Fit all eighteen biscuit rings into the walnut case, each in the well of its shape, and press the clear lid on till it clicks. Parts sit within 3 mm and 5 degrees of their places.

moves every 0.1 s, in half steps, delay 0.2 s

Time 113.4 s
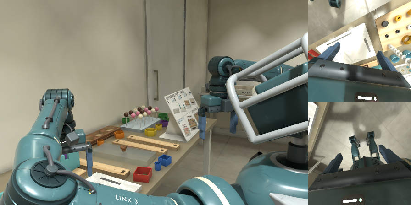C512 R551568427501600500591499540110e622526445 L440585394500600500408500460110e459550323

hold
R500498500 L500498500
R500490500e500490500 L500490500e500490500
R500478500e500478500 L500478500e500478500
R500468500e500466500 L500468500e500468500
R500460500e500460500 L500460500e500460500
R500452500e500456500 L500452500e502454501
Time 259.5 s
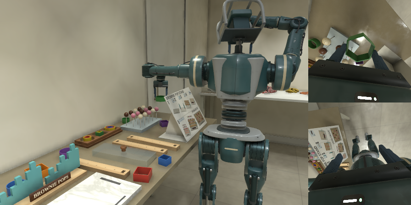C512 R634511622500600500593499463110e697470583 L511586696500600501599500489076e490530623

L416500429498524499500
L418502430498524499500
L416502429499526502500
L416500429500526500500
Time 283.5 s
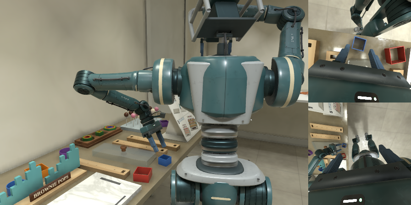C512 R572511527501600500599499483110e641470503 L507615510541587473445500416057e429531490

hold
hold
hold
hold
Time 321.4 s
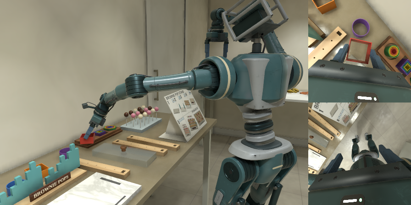C512 R584511570500600500590500543110e655469590 L411606536447585494488499599065e482535482

B485522469
B483527463
B482530457
B480533452
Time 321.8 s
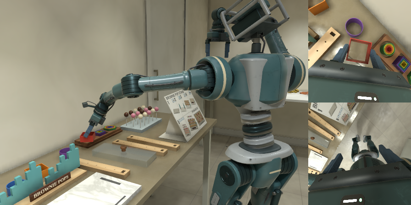C512 R584511566500600500592500539110e656469581 L410606541447585497494499600065e477535484

B478536449
B476539446
B476540444
B476540443
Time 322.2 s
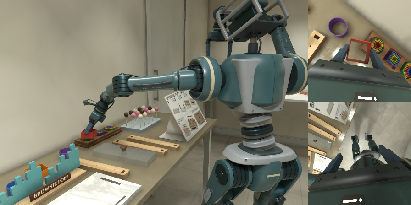C512 R584511556500600500597500525110e657469562 L407606557448585505508499600065e466535490

B476540443
B476540444
B476538446
B478536449
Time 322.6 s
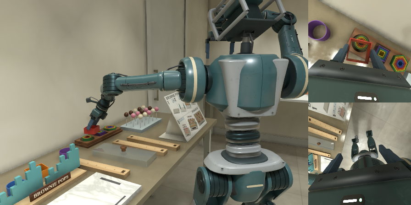C512 R581511544500600500600500509110e655469538 L407606574449585513524499597065e455535498

B480533453
B482530458
B484525464
B486521469
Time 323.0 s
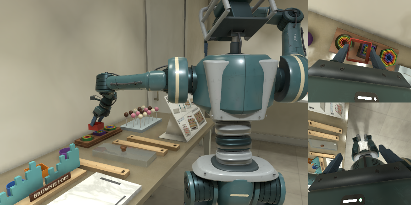C512 R578511534500600500600500494110e649469517 L410606589452585521539499592065e445535507

B489516476
B492512483
B496507491
hold
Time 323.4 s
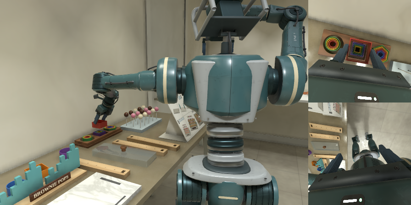C512 R575511528501600500599499484110e644469505 L413606599454585525547499588065e440535514

hold
hold
hold
hold
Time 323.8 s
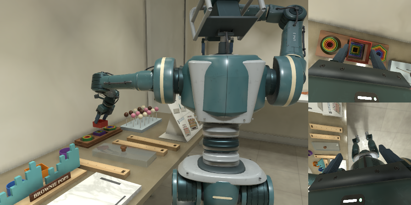C512 R574511527501600500599499483110e643469503 L413606600454585526548499587065e439535515

hold
hold
L493502497
L486508493
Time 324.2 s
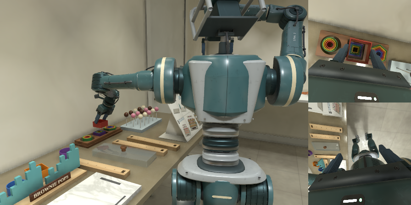C512 R574511527501600500599499483110e643469503 L413606600454585526548499588065e439535515

L486520491
L492532494
L498530499
L500522500
